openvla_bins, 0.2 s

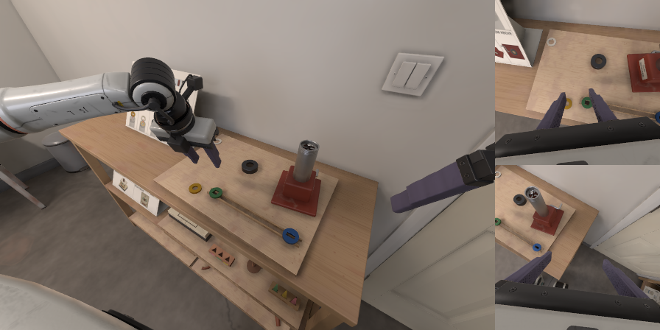R 292 64 263, 7 45 89, 98 12 -14, 128. L -116 -13 521, 12 43 90, 96 17 -21, 57. Base. Head 21 41. Camera 461, 0 -76 -65

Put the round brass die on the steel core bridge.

128 128 128 128 128 128 255 109 146 145 128 122 123 113 128 128 128 128 128
